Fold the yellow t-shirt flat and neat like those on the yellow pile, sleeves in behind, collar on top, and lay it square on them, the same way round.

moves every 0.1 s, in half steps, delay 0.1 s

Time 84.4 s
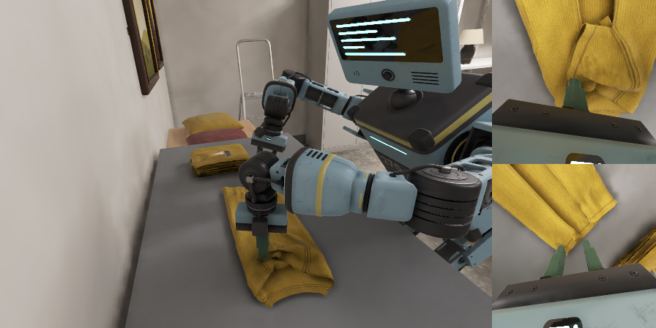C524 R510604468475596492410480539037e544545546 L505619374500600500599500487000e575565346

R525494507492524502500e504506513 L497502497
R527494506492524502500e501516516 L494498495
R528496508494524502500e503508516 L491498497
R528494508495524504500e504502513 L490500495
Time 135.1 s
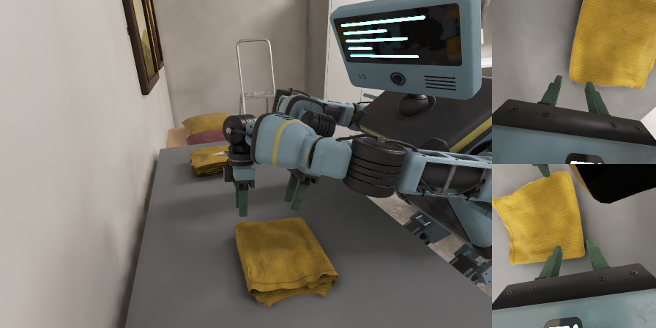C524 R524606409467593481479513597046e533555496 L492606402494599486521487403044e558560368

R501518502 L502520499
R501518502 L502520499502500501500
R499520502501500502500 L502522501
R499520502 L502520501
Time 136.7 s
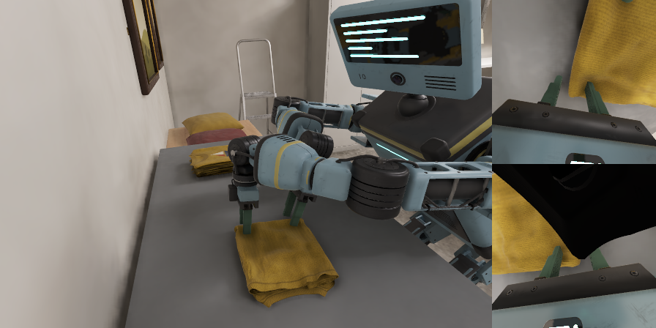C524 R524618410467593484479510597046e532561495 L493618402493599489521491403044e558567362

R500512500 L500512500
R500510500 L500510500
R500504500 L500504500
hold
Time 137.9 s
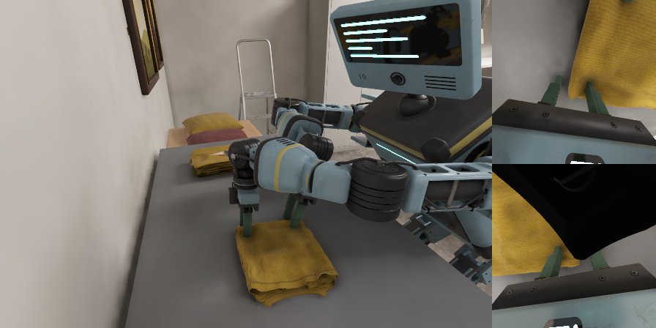C524 R524620410467593483479510597046e532562495 L493621402493599489521490403044e558568362

R498504501 L500504500
R498506501
L500504500
R500504500
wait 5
R499504498500500500495 L499504498499500498496
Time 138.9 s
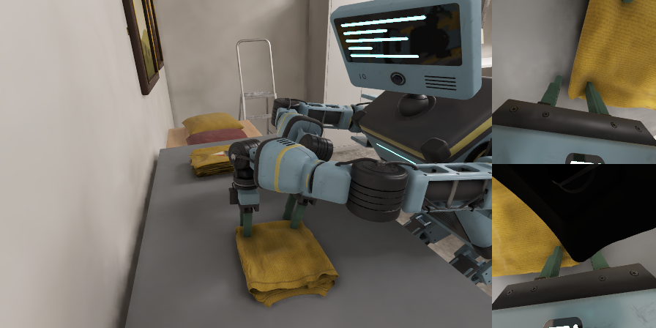C524 R523620410467593483479510597046e532563495 L493621402493599489521490403044e558568362

R501504496498500501490 L501506496498500499491
R500506494498500499500 L500506494496500499500
R501506496498500499495 L500504494496500499495
R500504494498500499500 L500504494
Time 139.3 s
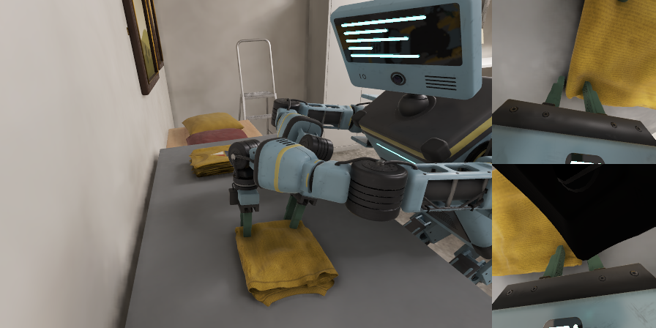C524 R524620409467592481479512597032e532563495 L494621401494599486521487403031e558568363

R500506494498500499494 L500504494498500499494
R502506493495500497500 L500504494496500499500
R503504495495500497494 L500506494496500499495
R501504496496500499500 L500506494495500497500e500494506
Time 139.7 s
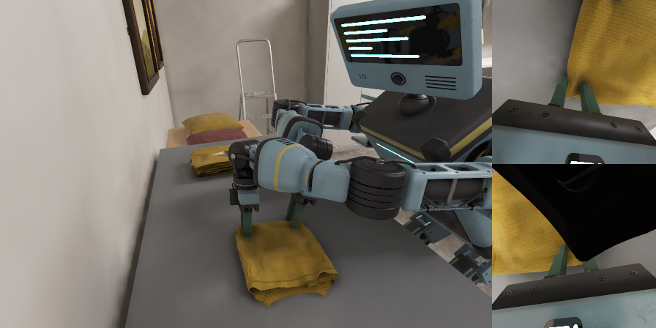C524 R524620408468592478479516596020e532564496 L494621400495598483521484403021e558568363

R500506494496500499494 L500506492493500498494
R502506493495500497500 L500504492494500500500
R502506493495500497494 L500506494496500499493
R502504493 L500504494498500499500
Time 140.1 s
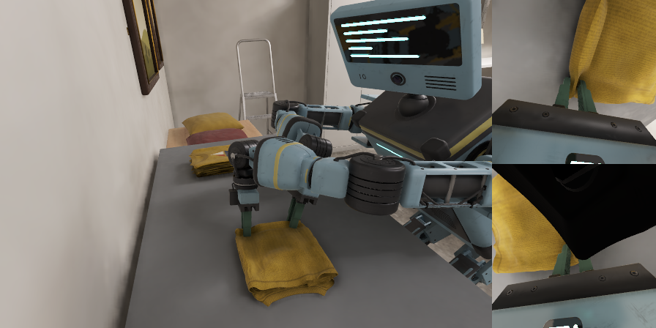C524 R524620407469591474479520596010e531565497 L494621398495598479521480404010e558566364

R501506496 L500506494498500499500
hold
hold
R499506498500500500495 L499508498500500500495
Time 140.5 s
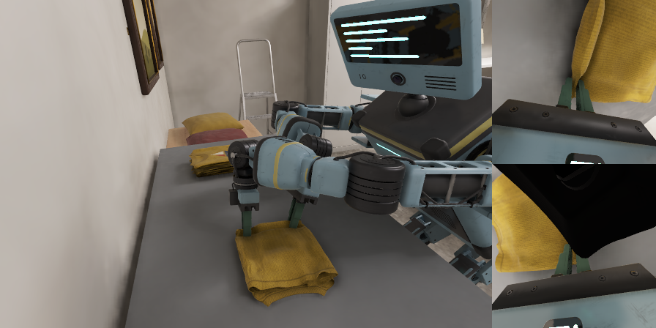C524 R524620407469591474479521596006e531565497 L494621398496597478521479404007e558566364

R499506498500500500495 L499508498500500500495
hold
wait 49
R501500498e501490498 L499500496
R501494496 L498492494
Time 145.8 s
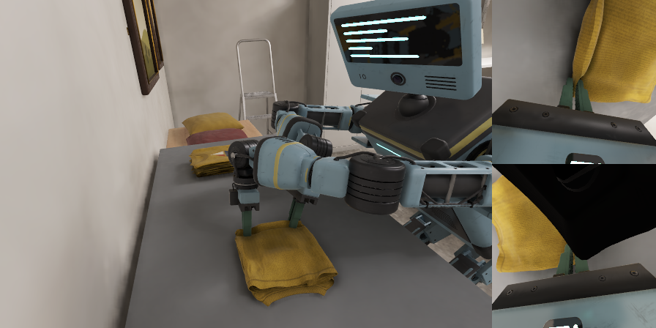C524 R524620406468591473479521596006e532565497 L494621398496597478521479404006e558566364

R502486493 L500486494
R502482493502500499500 L500482494502500501500
R502480493 L500478494
R500480494 L500476494
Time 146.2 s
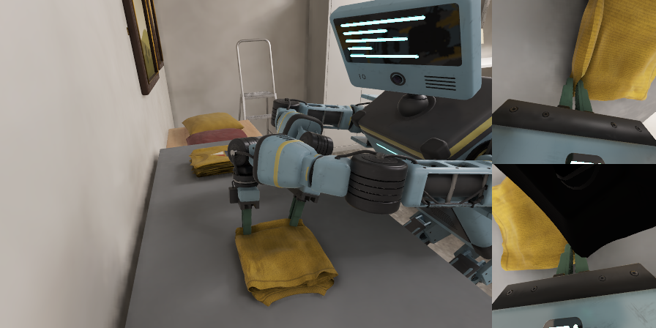C524 R525617405469591474479520596006e532562495 L494617396496598479521480404006e558564362

R500478494 L502474493
R503476495502500499500 L503474495502500499500
R502474493 L502474493
R502472493504500501500 L502472493502500501500
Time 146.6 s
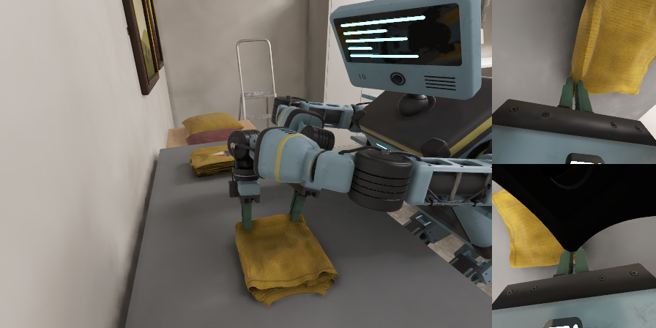C524 R525612404469592475479519596006e533560493 L495612395496598480520481404006e559562361

R501470491 L502470493504500501500
R501468491502500501500 L501466491504498501500
R503466491504500501500 L501466491502498501500
R503464491504500501500 L504466493502500501500
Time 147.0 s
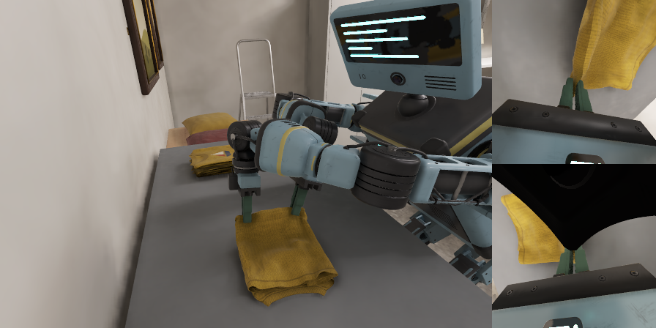C524 R525605402468592477479517596006e534556490 L495605393495598482521484404006e560559359

R505462490504500501500 L504464493504500501500e508474491
R503464491504500501500 L503462491504500501500e508474491
R504464493504500501500 L501462491504500501500
R503464495 L502464493
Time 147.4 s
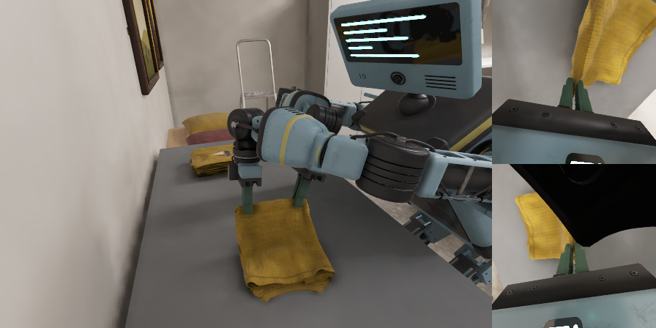C524 R526596400468593481479513597006e536551486 L496596391494599486521487403006e561554357

R503464495502500501500 L503464495502500501500
R501466498505500503500 L503466497504500501500
R502466499505498503500 L503468497504498501500
R502466501504498501500 L503468497504496501500
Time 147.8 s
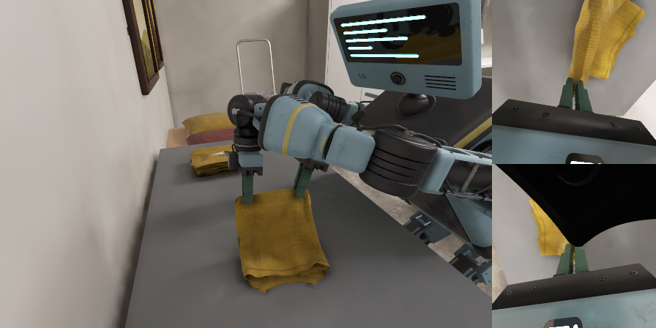C524 R526589399467593483479510597006e538546484 L497589391494599488521490403006e562551356

R503468503504496501500 L505466496504496501500
R505466503504496501500 L505466496504496501500
R505466503504496501500 L506466498504496501500
R505468503504496501500 L506468498504496501500
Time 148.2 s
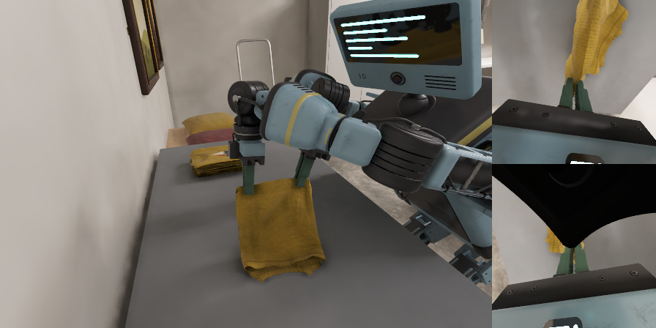C524 R527582399467593485476507597006e539543483 L498582390493599491524493403006e564548356

R506468505505496503500 L504468499505494503500
R506468505505496503500 L504468501
R505470503504496501500 L506470500504496501500
R505472503504496501500 L506472500504496501500
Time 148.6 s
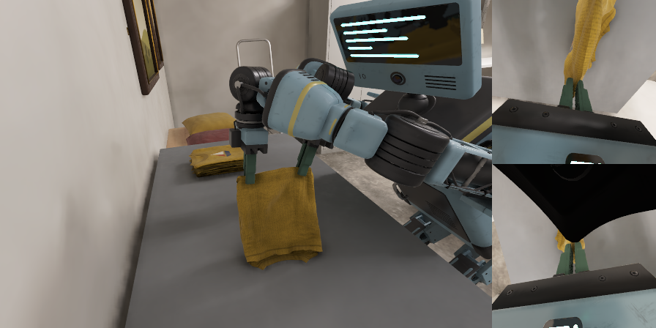C524 R528575400466593487473504596006e541539482 L499575390492600494527496404006e565545356

R503474503506496500500 L506474498504496501500e506482500
R501476504504496501500 L504476501504494501500
R502478506505492503500 L504478501505492503500
R500480506505488503500e508484506 L504480501505488503500
